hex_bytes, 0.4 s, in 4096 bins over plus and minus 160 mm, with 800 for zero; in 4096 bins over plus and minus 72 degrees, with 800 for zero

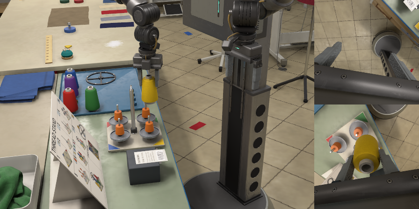R -58 752 1608, 0 100 1, 98 0 -18, 55. L 244 572 1234, 0 100 0, -53 0 85, 110. Base. Camera 984, -2 47 88, 100 3 0

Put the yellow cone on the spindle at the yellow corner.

4BB86F8797FC80080B976800800800800800800000800800800
